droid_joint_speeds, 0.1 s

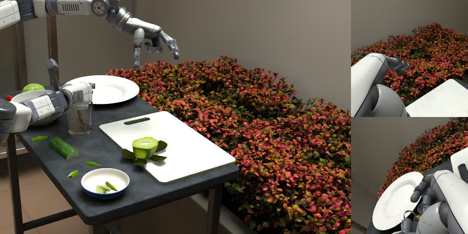R joints 70 -16 -105 71 134 5 22, 281 377 128, -56 79 -25, 82 58 -1, 16, tips 17 25 106, 17 69 107, 6 43 74, -10 40 66, -21 38 59. L joints 110 86 -103 92 87 -40 46, 530 401 237, 40 -42 -81, -86 -48 -18, 96, tips 15 12 123, 23 -106 124, 6 -107 125, -10 -41 66, -21 -39 60. Torso joints 468. Camera 863 -1000 722, -17 89 -42, 98 21 5

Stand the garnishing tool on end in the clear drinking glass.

[0.10, -0.01, -0.04, 0.05, 0.07, 0.04, 0.05, 0.83, 0.000, 0.000, 0.000, 0.000, 0.000, 0.000, 0.000, 0.000, 0.000, 0.000, 0.000, 0.000, 0.000, 0.000, 0.000, 0.00, 0.00, 0.00, 0.00, 0.00, 0.00, 0.00, 0.00, 0.000, -0.021, 0.005, 0.000, 0.020, 0.005, -0.001, 0.022, 0.003, 0.000, 0.000, 0.000, 0.000, 0.000, 0.000, 0.000]
